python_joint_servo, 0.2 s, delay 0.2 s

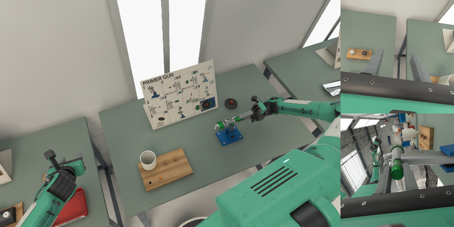R joints 34 77 -77 79 5 80 -45, 451 -441 175, 20 98 1, 2 0 -100, 23. L joints 113 71 -124 122 47 -39 -122, 616 322 338, 74 -20 -64, -27 -96 0, 53. Torso joints 818. Base. Camera 114 189 1180, 46 -29 -84, -55 -84 -1
right.servo_j([0.593, 1.337, -1.336, 1.372, 0.089, 1.398, -0.781])
right.gripper.move(0.023)
left.servo_j([1.971, 1.239, -2.166, 2.132, 0.826, -0.683, -2.123])
left.gripper.move(0.053)
torso.move(0.818)
base.move(0.000, 0.000, 0.000)

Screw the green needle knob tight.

right.servo_j([0.681, 1.338, -1.447, 1.370, 0.115, 1.403, 0.058])
right.gripper.move(0.000)
left.servo_j([1.969, 1.239, -2.166, 2.132, 0.824, -0.682, -2.122])
